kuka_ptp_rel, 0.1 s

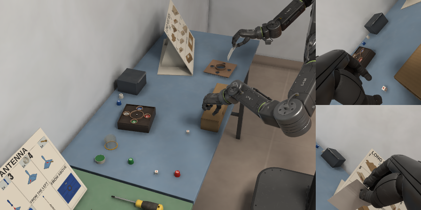R joints 45 84 -85 134 -34 -40 107, 444 -252 974, 56 15 -82, 79 21 58, 0, tips 13 35 104, 17 44 105, 3 43 106, -11 40 101, -23 40 92. L joints 26 74 -56 127 22 -44 57, 445 245 920, 18 -4 -98, -95 25 -18, 17, tips 12 -18 104, 12 -60 106, 5 -37 62, -8 -34 55, -18 -33 50. Torso joints 779. Base. Camera 170 1532 1920, 29 -75 -60, -94 -35 -3

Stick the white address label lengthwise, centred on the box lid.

R: PTP_REL {A1 -0.13, A2 0.29, A3 -0.03, A4 0.09, A5 -0.46, A6 0.09, A7 0.45}
L: PTP_REL {A1 -0.06, A2 0.03, A3 0.04, A4 0.34, A5 -0.24, A6 -0.30, A7 0.20}
L: GRIP(17.5)
SET_base({forward 0.4, left 0.2, turn_left 0.01})
